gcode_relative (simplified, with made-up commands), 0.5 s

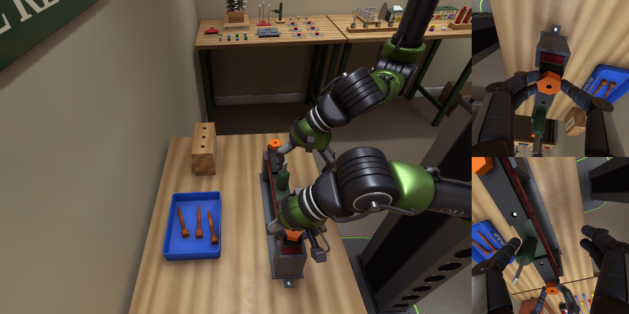R 354 3 196, 0 0 -100, -97 23 0, 95, tips 0 -57 146, 12 56 147, -12 55 146. L 404 164 175, 0 -24 -97, 99 11 -3, 27, tips 0 21 144, 12 -23 146, -12 -23 145. Base. Camera 513 455 684, 2 -72 -69, -100 1 -3

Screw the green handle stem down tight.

T1 G91 G1 X-21.1 Y16.3 Z-0.1 A0.0 B0.0 C0.0 S95.8
T2 G91 G1 X0.3 Y0.0 Z-0.1 A0.0 B0.0 C0.0 S12.6
